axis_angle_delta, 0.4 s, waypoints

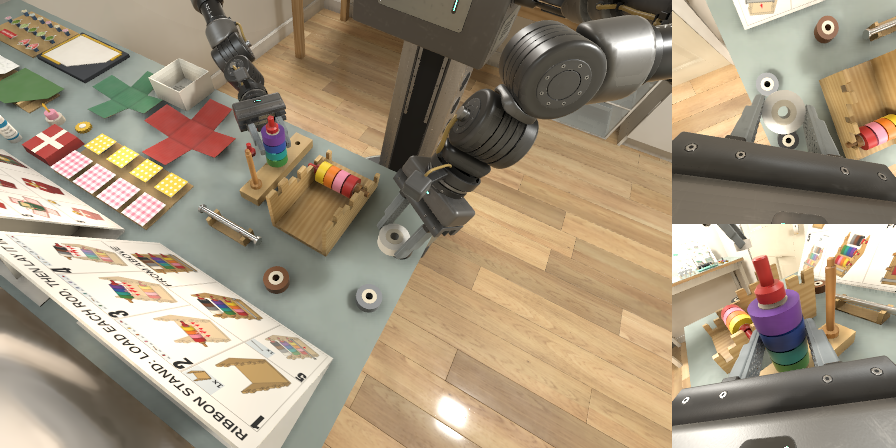R 529 -106 902, 49 85 -17, 87 -50 0, 48. L 624 238 983, 39 -22 -89, -50 -86 -1, 47. Camera 903 304 1437, -45 -29 -84, -58 81 3

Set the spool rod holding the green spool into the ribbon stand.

right position: 0.2 0.8 4.5; rotation: 0.06 0.98 -0.21 8.5; gripper: 3.8
left position: 0.0 0.0 0.0; rotation: 0.10 0.39 -0.91 0.1; gripper: 3.8
